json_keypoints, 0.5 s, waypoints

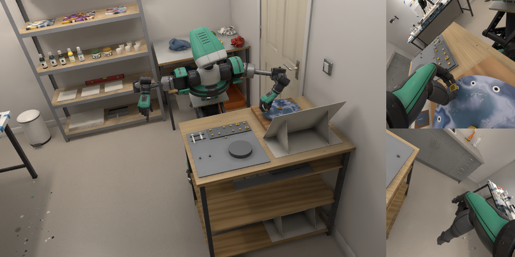R 400 -475 177, -1 0 -100, 94 -35 0, 70, tips 15 -12 123, 16 102 125, 6 44 74, -10 40 66, -22 39 60. L 487 272 92, 0 0 -100, 1 100 0, 16, tips 15 -31 124, 24 -63 125, 6 -61 125, -10 -42 56, -22 -41 51. Base. Camera 2097 -416 1246, -80 10 -59, 21 97 -12
{"right": {"points": [400.5, -474.7, 297.1, 357.6, -459.6, 177.2, 442.2, -490.7, 176.9], "thumb": [15.3, -12.0, 123.1], "index": [15.5, 102.4, 124.8], "middle": [6.3, 43.8, 74.2], "ring": [-9.7, 39.8, 66.5], "little": [-21.6, 39.1, 60.1]}, "left": {"points": [487.9, 271.5, 211.7, 487.6, 290.1, 91.8, 487.1, 253.6, 91.7], "thumb": [15.1, -30.5, 123.8], "index": [24.0, -62.6, 125.0], "middle": [5.8, -61.4, 125.4], "ring": [-9.9, -42.0, 56.1], "little": [-21.6, -41.4, 51.3]}, "base": [0.0, 0.0, 0.000]}

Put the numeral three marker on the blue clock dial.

{"right": {"points": [400.4, -474.6, 297.2, 357.6, -459.5, 177.4, 441.9, -490.5, 177.1], "thumb": [15.7, -11.6, 123.1], "index": [15.4, 105.3, 123.7], "middle": [6.2, 43.9, 73.9], "ring": [-9.7, 39.9, 66.4], "little": [-21.4, 39.1, 60.0]}, "left": {"points": [485.7, 268.8, 210.1, 485.6, 280.3, 90.2, 484.4, 258.5, 90.1], "thumb": [16.1, -41.7, 120.5], "index": [22.9, -57.6, 123.6], "middle": [5.9, -55.7, 122.7], "ring": [-10.0, -42.3, 55.8], "little": [-20.9, -40.6, 52.1]}, "base": [0.1, 0.0, 0.000]}
